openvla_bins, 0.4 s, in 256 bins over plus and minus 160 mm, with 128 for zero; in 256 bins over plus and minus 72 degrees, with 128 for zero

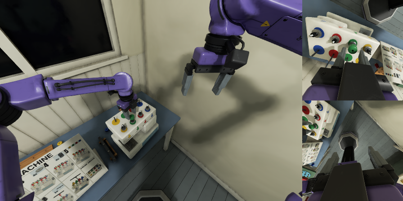R 160 -34 326, 0 73 68, 100 -2 2, 94. L -114 76 560, 0 73 68, -54 58 -61, 42. Base. Camera 1465, 0 -73 -68

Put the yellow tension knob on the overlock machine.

128 128 128 128 128 128 255 60 120 138 128 110 111 113 128 128 128
